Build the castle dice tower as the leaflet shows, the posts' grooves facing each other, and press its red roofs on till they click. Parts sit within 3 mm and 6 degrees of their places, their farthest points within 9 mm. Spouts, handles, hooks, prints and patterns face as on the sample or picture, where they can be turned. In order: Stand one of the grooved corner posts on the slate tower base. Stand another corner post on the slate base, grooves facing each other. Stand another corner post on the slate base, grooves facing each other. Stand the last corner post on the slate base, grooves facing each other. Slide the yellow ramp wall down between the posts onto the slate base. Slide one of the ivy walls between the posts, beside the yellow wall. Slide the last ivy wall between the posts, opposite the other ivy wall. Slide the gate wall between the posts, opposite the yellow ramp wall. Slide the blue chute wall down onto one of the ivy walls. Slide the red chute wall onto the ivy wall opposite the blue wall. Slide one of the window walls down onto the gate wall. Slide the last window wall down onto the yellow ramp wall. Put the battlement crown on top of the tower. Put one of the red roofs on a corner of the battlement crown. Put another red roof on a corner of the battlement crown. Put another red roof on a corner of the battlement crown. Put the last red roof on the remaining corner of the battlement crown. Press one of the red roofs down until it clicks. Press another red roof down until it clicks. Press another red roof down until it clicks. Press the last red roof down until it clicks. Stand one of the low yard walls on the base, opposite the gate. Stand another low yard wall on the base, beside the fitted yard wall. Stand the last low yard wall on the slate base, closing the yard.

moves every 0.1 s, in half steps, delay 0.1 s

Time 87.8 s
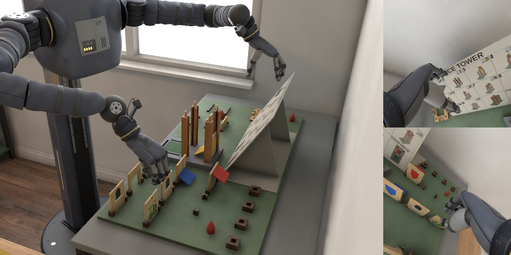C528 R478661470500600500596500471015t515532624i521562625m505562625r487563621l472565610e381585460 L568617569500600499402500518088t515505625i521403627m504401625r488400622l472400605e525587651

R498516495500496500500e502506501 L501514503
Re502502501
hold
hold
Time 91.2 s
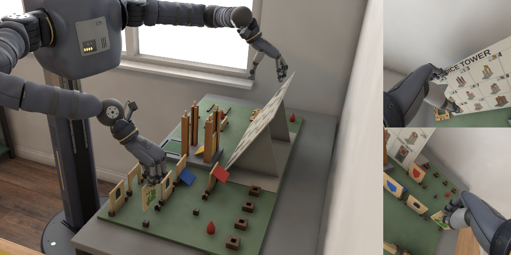C528 R479653472500600500597500477001t516538625i520555626m504553625r488550621l472551609e380581459 L569620569500600500401500517088t515505625i521403627m504401625r488400622l472400605e525587651

R524430555500470500500
R527448564500466500500
R528460567500462500500
R528464567500462500500
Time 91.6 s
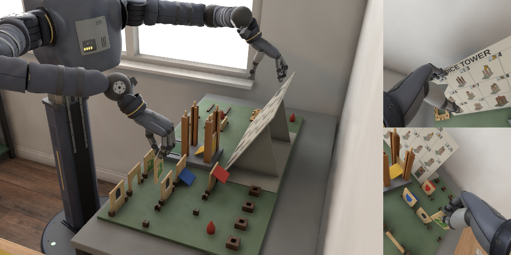C528 R485640487501600500600499507001t516538625i521555626m504553625r487551621l472551609e385575460 L569620570500600500401499517088t515505625i521403627m504401625r488400622l472400605e525587651

R530464567501462498500
R529464569503462499500e544486509
R527464569503462499500e543484511
R528464567501462498500
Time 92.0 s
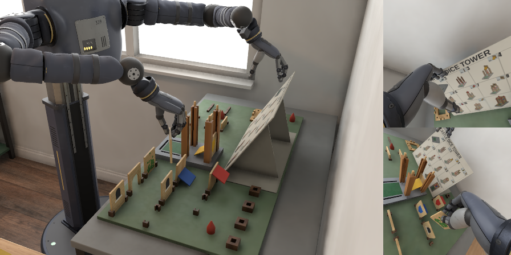C528 R490633501501600501595499532001t516538625i521555626m504553625r487551621l472551609e394572462 L569620570500600500401500517088t515505625i521403627m504401625r488400622l472400605e525587651

R528464567500464500500
R529464569500464500500
R527466569501462498500
R528466567501462498500
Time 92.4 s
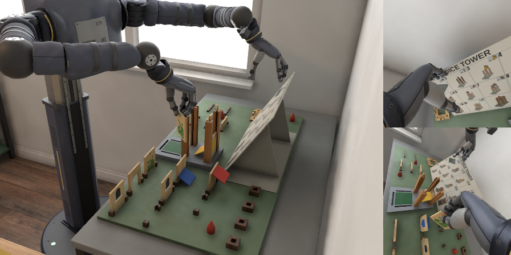C528 R497624518502600501579498561001t516538625i521555626m504553625r487551621l472551609e406571466 L569620570500600500401500517088t515505625i521403627m504401625r488400622l472400605e525587651

R528466567501462498500e557498526
R528468567503462499500e561496532
R528472567502464501500
R528478567500464500500
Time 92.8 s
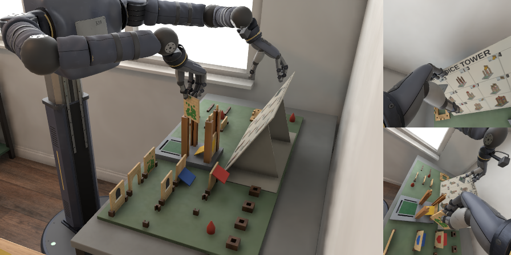C528 R503618531501600502562497579001t516538625i521555626m504553625r487551621l472551609e419571473 L569620570500600500401500517088t515505625i521403627m504401625r488400622l472400605e525587651

R529484569501462498500
R527488569501462498500
R528492567501462498500
R528496567501464498500e563506562
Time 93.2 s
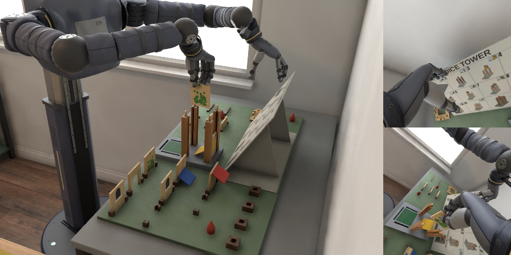C528 R509615546502600503536496593001t516538625i521555626m504553625r487551621l472551609e433574484 L569620569500600500401500517088t515505625i521403627m504401625r488400622l472400605e525587651

R527508564500466500500e554506563
R524520555500470500500
R512528532500482500500
R503528510
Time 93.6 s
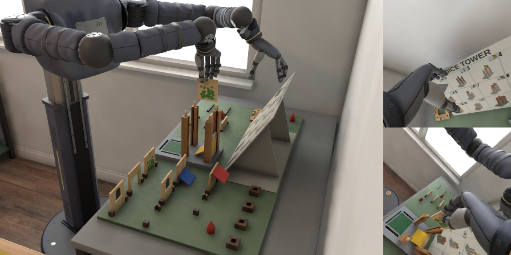C528 R513619558501600504515496599001t516538625i521555626m504553625r487551621l472551609e443577496 L569620570500600500401499517088t515505625i521403627m504401625r488400622l472400605e525588651

R499518497
hold
hold
hold
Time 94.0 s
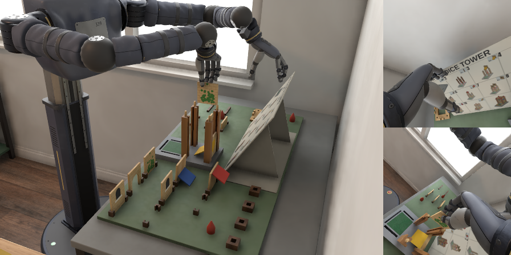C528 R513621558501600504515496599001t516538625i521555626m504553625r487551621l472551609e443578496 L569620569500600500401500517088t515505625i521403627m504401625r488400622l472400605e525588651

hold
hold
hold
hold
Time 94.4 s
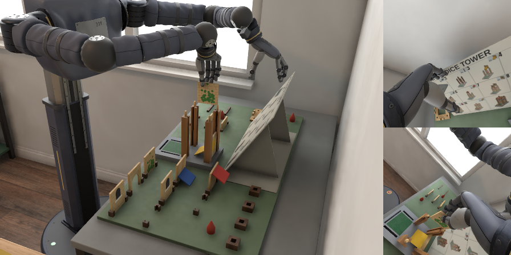C528 R513621558501600504515496599001t516538625i521555626m504553625r487551621l472551609e443578496 L569620569500600500401500517088t515505625i521403627m504401625r488400622l472400605e525588651

R497506501497502501500t500515495m501499500
R497514503494506504500 L500500500
R499514504
R499512502497502501500
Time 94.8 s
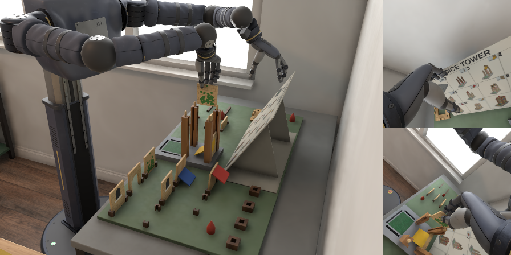C528 R513623558499600501518499598001t516538625i521555626m505554625r487551621l472551609e443578497 L569620570500600500401500517088t515505625i521403627m504401625r488400622l472400605e525588651

R498510499
R498506499
R500504500
R500504500m500497499
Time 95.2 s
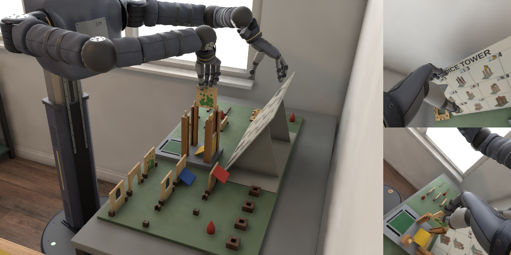C528 R513625558499600500519500598001t516538625i521555626m505554625r487551621l472551609e443579497 L569620569500600500401500517088t515505625i521403627m504401625r488400622l472400605e525588651

R499504502
R500504500
R498504499
R498504499
